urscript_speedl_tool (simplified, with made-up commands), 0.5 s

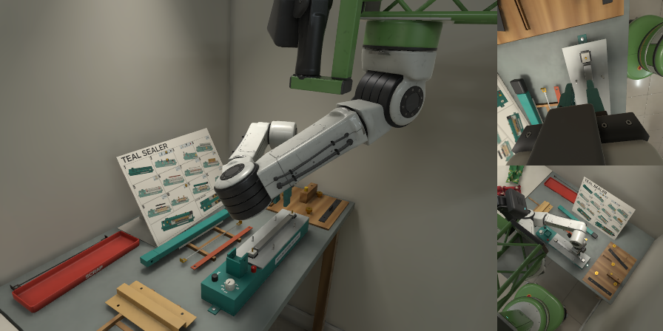R 122 487 922, 5 99 9, 84 0 -54, 26. Base. Camera 617, 1 37 93, 100 -3 0

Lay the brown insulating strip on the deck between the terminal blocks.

speedl(in_tool([-0.218, -0.094, -0.022, 0.00, -0.09, 0.06]), a=5)
rq_move(185)
set_base([0.000, 0.000, 0.000])
